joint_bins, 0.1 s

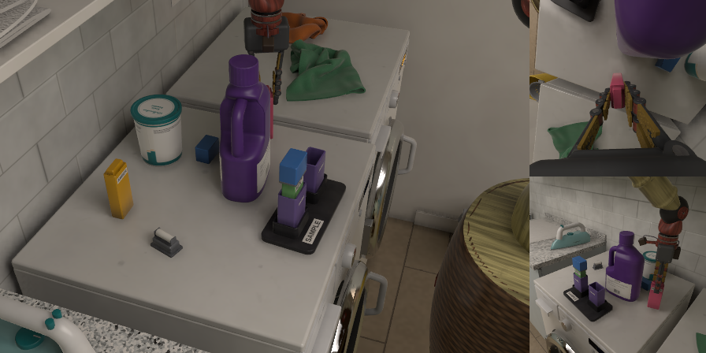R joints 10 32 20 76 0 52 40, 698 -123 119, 0 0 -100, 77 64 -1, 25. Torso joints 249. Camera 30 858 835, 44 -64 -62, -82 -57 0

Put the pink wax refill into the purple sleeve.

129 118 130 137 128 128 134 24 128
